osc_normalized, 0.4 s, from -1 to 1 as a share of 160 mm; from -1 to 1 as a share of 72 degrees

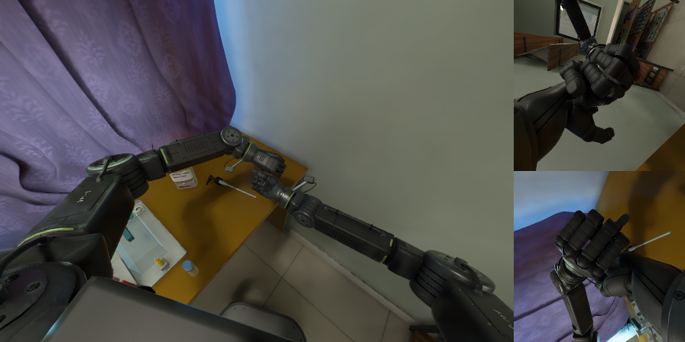R 483 125 977, 2 81 58, 59 46 -66, 0, tips 17 54 89, 18 34 60, 5 33 59, -8 31 55, -18 31 45. L 537 44 920, 32 -52 -79, 48 81 -34, 8, tips 12 -12 104, 17 -33 57, 5 -31 56, -8 -34 56, -18 -33 50. Base. Head 14 49. Camera 130 20 1397, 64 16 -75, 25 -97 0

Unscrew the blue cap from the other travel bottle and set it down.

[0.000, 0.000, 0.000, 0.000, 0.000, 0.000, 1.00, 0.000, 0.000, 0.000, 0.000, 0.000, 0.000, 0.000, 0.000, 0.000, 0.000, 0.000, 0.000, 0.000, 0.000, 0.000, 0.000, 0.000, 0.000, 0.000, 0.000, 0.000, 1.00, 0.019, -0.210, -0.037, 0.002, 0.000, -0.008, 0.000, 0.000, 0.000, 0.000, 0.000, 0.000, 0.000, 0.000, 0.000, 0.000, 0.000, 0.000, 0.000, 0.000]
